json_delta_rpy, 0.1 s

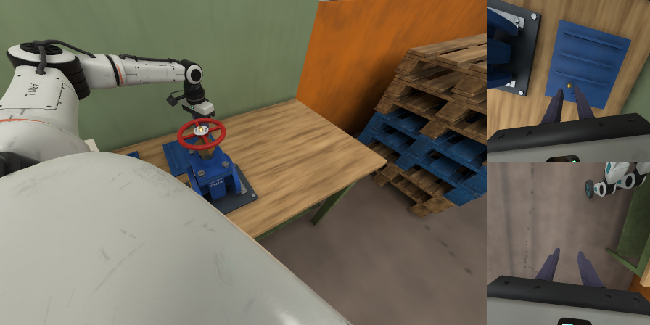R 382 -588 1128, 0 0 -100, 40 92 0, 45. L 437 532 871, -1 0 -100, -4 100 0, 28. Base. Head 40 49. Camera 130 50 1326, 50 43 -75, 64 -76 0

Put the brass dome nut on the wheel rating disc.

{"left": {"position": {"x": 0.2, "y": 0.4, "z": -8.4}}}
